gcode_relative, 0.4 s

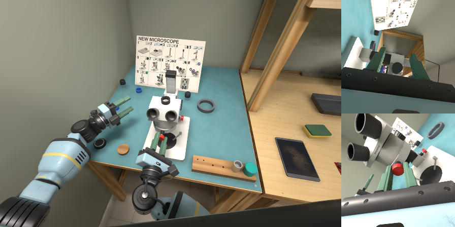R 469 -5 157, 96 -27 2, -19 -71 -68, 25. L 663 126 161, 64 -77 3, -3 1 100, 56. Base. Head -6 47. Camera 135 -8 647, 68 -7 -73, -10 -99 0

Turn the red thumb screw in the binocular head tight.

T1 G91 G1 X0.0 Y0.0 Z0.0 A28.6 B-8.2 C-1.9 S19.6
